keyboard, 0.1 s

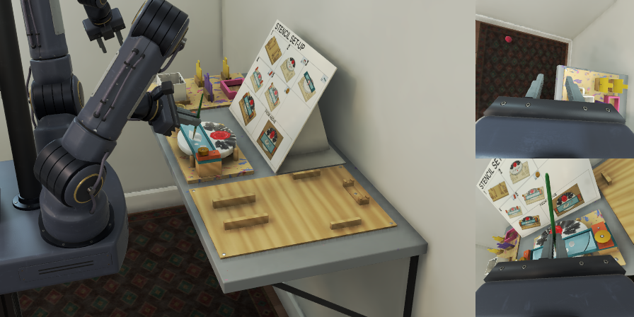R -117 718 1574, 74 46 49, 23 50 -83, 5. L -390 673 2025, 8 84 54, 92 -27 28, 45. Base. Camera 838, -1 47 88, 100 1 0

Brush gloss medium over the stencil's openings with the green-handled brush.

R> d4 s2 x4
